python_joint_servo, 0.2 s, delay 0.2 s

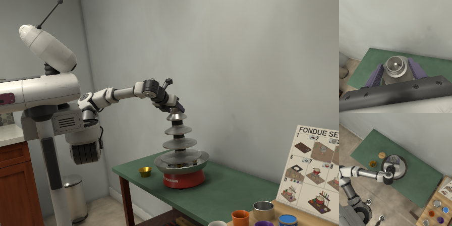R joints -81 108 64 130 113 96 -86, 692 163 362, 64 49 -59, 61 -79 0, 66. Torso joints 566. Base. Camera 124 -1309 652, 34 92 -19, 93 -36 -11
arm.servo_j([-1.419, 1.890, 1.111, 2.274, 1.972, 1.681, -1.505])
arm.gripper.move(0.066)
torso.move(0.566)
base.move(0.000, 0.000, 0.000)

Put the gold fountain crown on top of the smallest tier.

arm.servo_j([-1.429, 1.919, 1.025, 2.298, 1.893, 1.731, -1.518])
